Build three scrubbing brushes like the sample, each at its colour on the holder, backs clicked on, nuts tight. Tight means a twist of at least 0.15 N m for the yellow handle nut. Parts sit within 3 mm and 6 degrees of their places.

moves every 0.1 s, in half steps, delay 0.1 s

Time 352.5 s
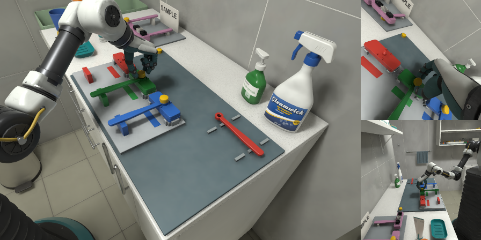C546 R476599399500600499562500579028t515526624i523568625m506568626r490540566l479539560e421582320

R498496499499392502500
R498496499499392502500
R498496499501392503500
R499494497501392503500
R498494499501394503500
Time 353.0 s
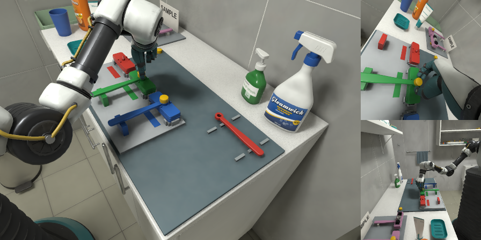C546 R476599399501600500470501595028t515526624i523568625m506568626r490540566l479539560e441575314

R498494499499404502500
R498494499500414500500
R496492498500426500500
R495494497500442500500
R495494497500462500500
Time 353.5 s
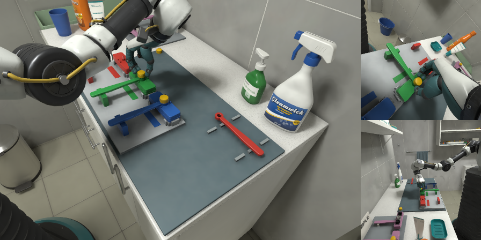C546 R477598399500600500412500547028t515526624i523568625m506568626r490540566l479539560e446556331

R497496496500482500500
hold
hold
hold
hold
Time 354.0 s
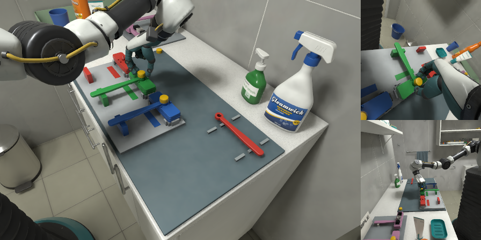C546 R477599399500600500407500536028t515526624i523568625m506568626r490540566l479539560e446549337

Rt500505500i500496500m500494500
R495494497
Ri500496500
R497496496500498500500t500501500i500496500m500499499
R497498496t500499500i500496500
R496500498t501506498i500498499m500496498l500500499
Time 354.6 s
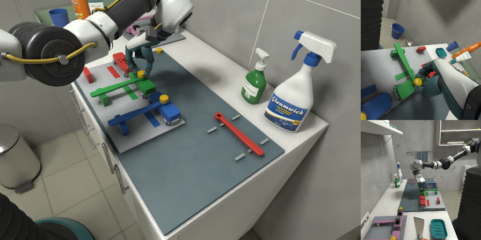C546 R476598399500600500407500536020t515529625i524564625m506564626r490540566l479539560e446549337

Rt501512497i499497499m500493498r500500497l500500497
R496502498501504498500t501513496l501500497
R496502498501516498500t501514496i499495499m500494498
R496500498500530500500t502515495i499494498m500493497r500500497l501501498
R496502498500552500500t502517495i499492498m500492497l501500498
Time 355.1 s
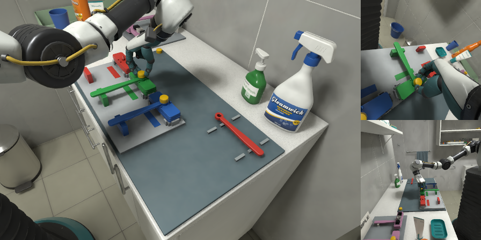C546 R477599399501600500408501540017t515531624i523563625m506562625r491540563l479539557e446551335

R496502498500570500500t502519494i499492497m499491496r500500497l500500498
R495500496500584500500t502518494r499500497l500500498
R495502497500594500500l500500498
R495502497500600500500r500501497l500501498
R494502499502602501500
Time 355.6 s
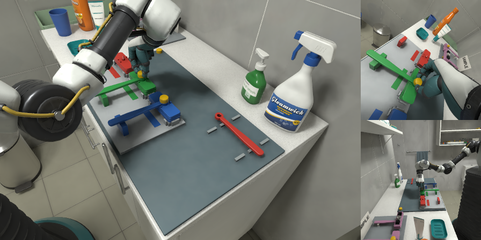C546 R477599399501600499448501586016t515531624i524563625m505561624r490540559l479540554e445569319

R496502500502604501500
R496502500500604500500r499501499l500501499
R496502500498604499500
R496502500498602499500
R496502500501602498500r500502499l500501499
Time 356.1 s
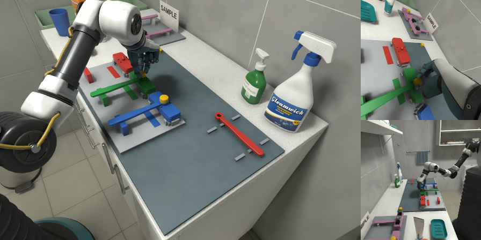C546 R476599399500600500536500593016t515531624i524563625m505561624r490541557l478541552e430581315

R496502500499604497500
R496502500498602499500
R497502501498602499500
R497502501498602499500
R497500501498602499500
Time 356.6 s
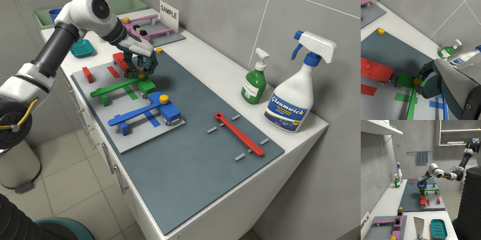C546 R476599399499600500595500530016t514531624i524563625m505561624r490543556l478542551e414579327

R497500501500602500500
R497500501500602500500
R497500501498596499500
R497500501498588499500
R497500501500578500500
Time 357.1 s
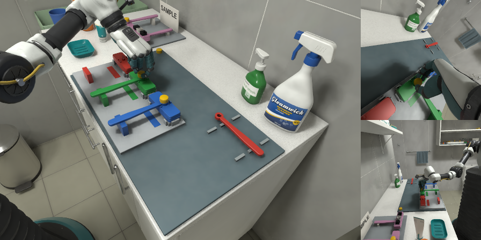C546 R476599399499600500584501445016t514531624i524563624m505562624r490543556l478542551e416563344

R498500499500560500500
R499500497500544500500
R497500496500524500500
hold
hold
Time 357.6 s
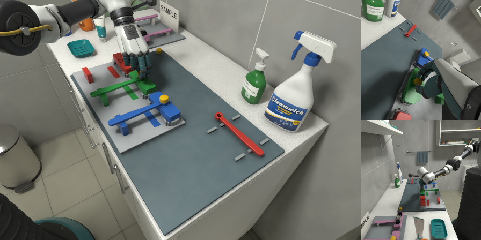C546 R476599399500600500549500413016t514531623i524563625m505562624r490543556l478542551e422545353

Rt503517495
Rt501508498i499496499m500496499
Rt500499500i500501500m500501500
Rt500498500i500503500m500502500
Rt500497500i500503500m500503500
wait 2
Rm500502500
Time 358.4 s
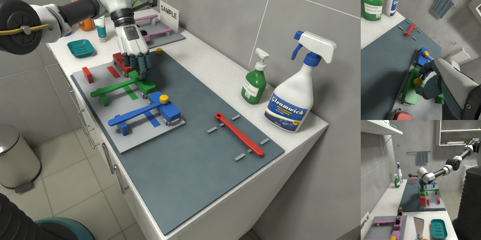C546 R476600399500600500549500413023t514528624i524566625m505565625r490543556l478542551e422545353

Rt501499500i500501500r500499502l500500503
Rt501498500m501502500r500498506l500499504
Ri500502501r500498504l501497506
R498494499500492500500r500498506l500498503
R498490499500476500500t501499501m500501501r500499505l500500502
R496492498500456500500l500500502
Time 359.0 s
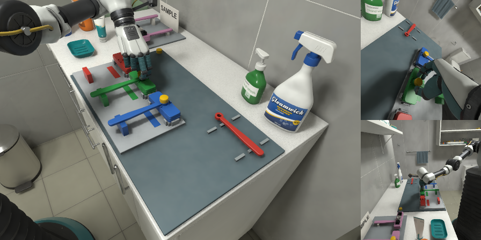C546 R476599399500600500550500414027t514526624i524568625m506567625r490541561l478540556e422546353

R495494497500436500500m500501500
R495496497500422500500r500500501
R497496496500412500500r500500501l501500501
R497496496501404498500
R496496498501400498500
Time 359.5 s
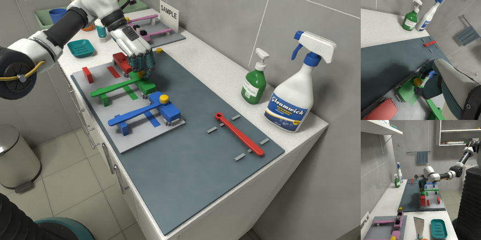C546 R476599399499600500589501455028t515525625i524568626m506568625r490540566l478540558e415566342

R496496498500400500500l500499501
R499496497500398500500
R499496497500398500500
R498496499500400500500
R498496499500400500500
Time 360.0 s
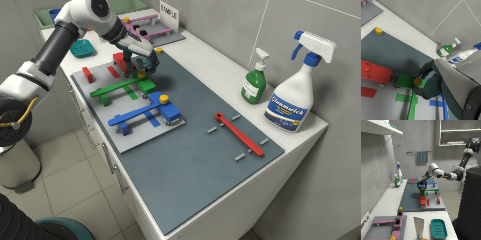C546 R476599399500600499590501543028t515525625i524568626m506569625r490540566l478539559e415580325

R498496499502400501500
R496496498502398501500
R497498496500398500500
R499498497499398502500
R498496499499400502500
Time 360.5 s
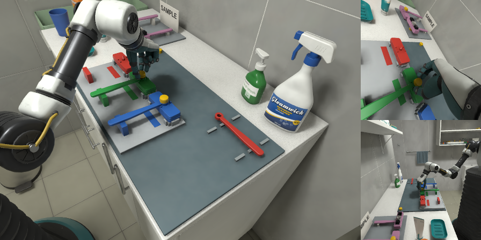C546 R476599399501600499522500598028t515525625i524568626m506569625r490540566l478539559e432580314

R498494499501400503500
R498494499501398503500
R499494497501402503500
R498494499499410502500
R498494499500418500500
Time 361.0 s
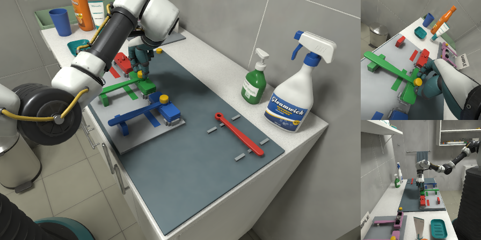C546 R476599399500600500438500578028t515525625i524568626m506569625r490540566l478539559e445566321

R496494498500434500500
R496494498500452500500
R495496497500472500500
hold
R497496496
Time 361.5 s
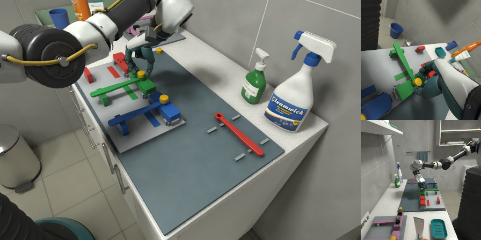C546 R476598399500600500407500537028t515525625i524568626m506569625r490540566l478539559e446550336

hold
hold
hold
Rt500506500i500494500m500496501
hold
Rt500506500i500494500m500495500
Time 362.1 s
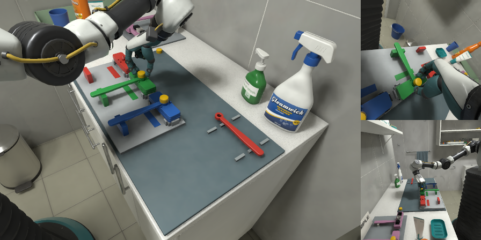C546 R476598399500600500407500536024t515527625i524566626m506567626r490540566l478539559e446549337

Rt500501499i500498499m500498499
R496498498t500507498i499496499m500497499r500500499l501500499
R496500498t501511496i499494498m500496498r500500497l501500497
R496500498t501513496m500495498
R496502498501502498500t501514496i499493498m500495498r500500497
R496502498501514498500t501515496i499492498m500494498r500500497l501500497
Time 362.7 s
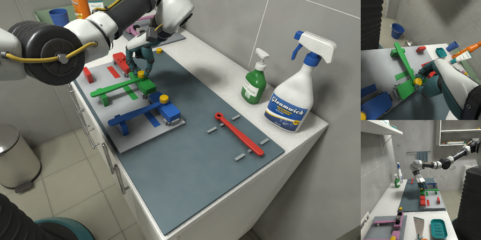C546 R476599399500600500407500536017t516531624i524563625m506563625r490540564l479539557e446549337

R496500498500530500500t501517495i498491497m500493497
R497502496500552500500t501518494i498490497m500492497r500500497
R497502496500570500500t502518494r500500497l500500498
R496502498500584500500
R496502498500594500500r500501497l500501498
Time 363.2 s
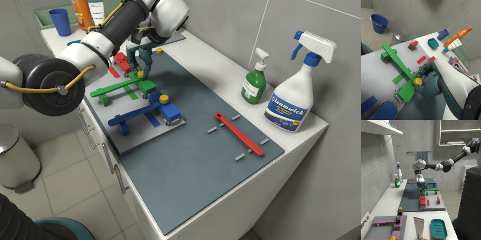C546 R476599399501600500424501565016t515531624i524562625m507563625r490540560l479539554e446562326

R496502498500602500500
R496502498500604500500
R496502500500604500500
R497502501500602500500t503518494m499492497r499501499l500501499
R498502499500602500500
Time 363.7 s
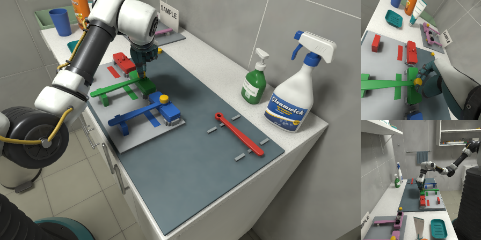C546 R476599399500600500500500600016t515531624i524562625m507563625r491541557l479540552e437578313

R498502499498604499500
R498502499498604499500r500502499l500501500
R497502501498604499500
R498502499498602499500
R498502499499602497500
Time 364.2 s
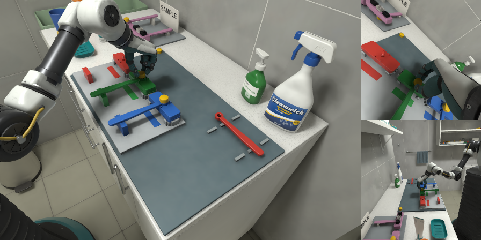C546 R476599399499600500579501561016t515531624i524562625m506562625r490543556l478542551e419582322

R498502499498604499500
R498502499498604499500
R498502499498602499500
R498502499498602499500
R498500499498598499500
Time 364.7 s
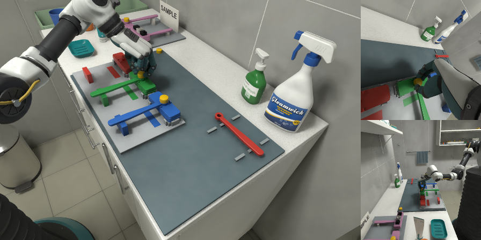C546 R476599399499600501597501477016t515531624i524562625m506562625r490543556l478542551e414571337

R498500499498588499500
R498502499497576501500
R497500496499562502500
R497500496500544500500
R497500496500524500500
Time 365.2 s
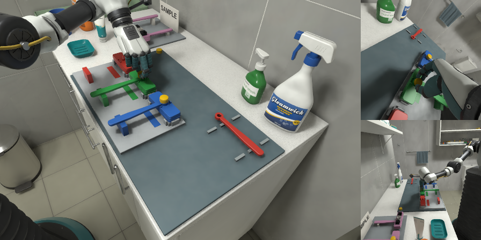C546 R476599400499600500557500418016t514532624i524562625m506563625r490543556l478542551e421549351

hold
hold
Rt504517495
Rt502508498i499496499m500496499
Rt499500500i500501500m500501500
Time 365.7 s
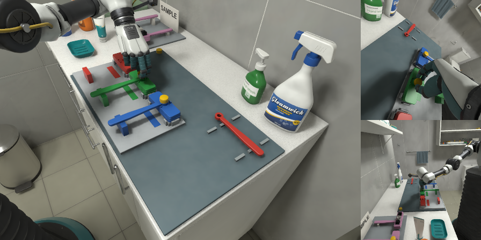C546 R476599400500600500549500413016t514532624i524562625m506563625r490543556l478542551e422544353

Rt500498500i500502500m500503500
Rt500496500i500504500m500505500
hold
Rm500502500
Ri500502500r500499502l500499502
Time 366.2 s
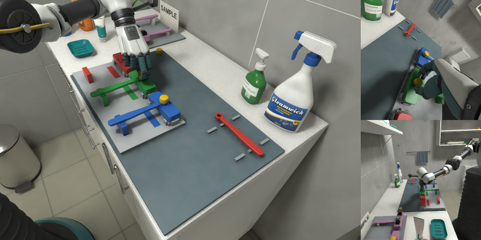C546 R476600400499600500549500413025t514527624i524566625m506568625r490543556l478542551e422544353

Rt500499500r500499504l501498503
Rt501499500r500497505l501498505
Rr500499506l500499503
R496494498500490500500r500500504
R496492498500476500500t500499500m501501500r500501503l500500502
R496494498500456500500r500500502
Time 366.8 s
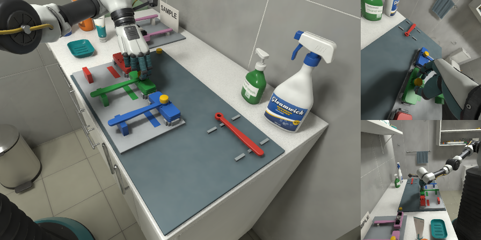C546 R476599400499600500551501414027t515526624i524568625m506568625r490541563l478540556e422546353

R496494498500436500500r500500502
R497496496501422498500l500500502
R497496496501410498500r500499501
R497496496500404500500
R496496498500400500500
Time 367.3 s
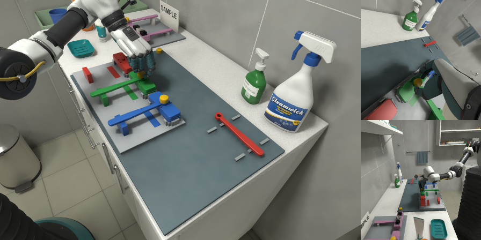C546 R476599399499600500589501455028t515525624i524568625m507569625r490541565l478539559e415566342

R496496498500400500500
R496496498501398498500
R499496497501398498500
R499496497500400500500
R498496499500400500500
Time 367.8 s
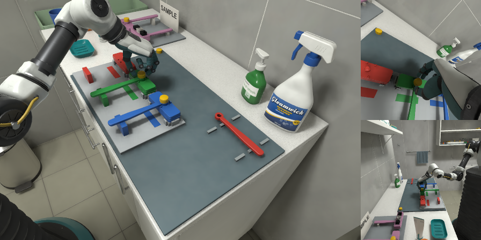C546 R476599399500600500590500543028t515525624i524568625m507569625r490540566l478540559e415580325

R498496499500398500500
R496496498500398500500
R496496498501398503500
R498498499501398503500
R499496497499400502500
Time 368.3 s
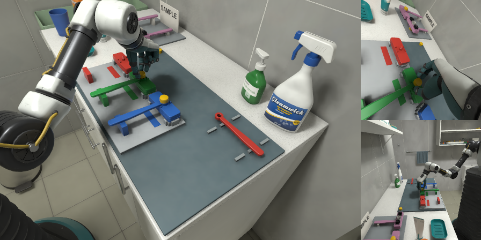C546 R476599399501600499522500598028t515525624i524568625m507569625r490540566l478540559e432580314

R499496497499398502500
R498494499499400502500
R498494499501402503500
R498494499501408503500
R498494499500416500500
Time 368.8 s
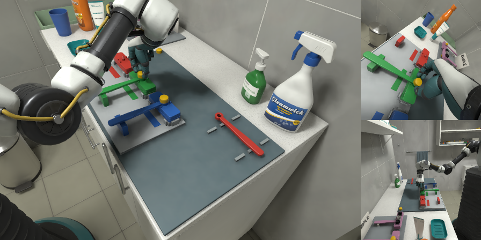C546 R476599399501600500438501579028t515525624i524568625m507569625r490540566l478540559e445566322

R496494498500432500500
R496494498500450500500
R495496496500472500500
hold
R497496496
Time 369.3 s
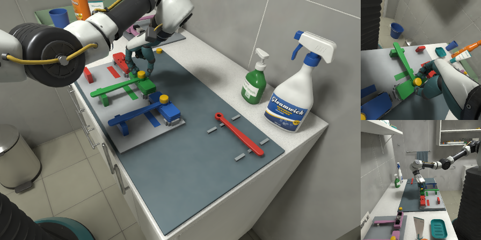C546 R476599399500600500407500536028t515525624i524568625m507569625r490540566l478540559e446549337

hold
hold
hold
Rt500504500i500495500m500496500
hold
Rt500504500i500495500m500496500
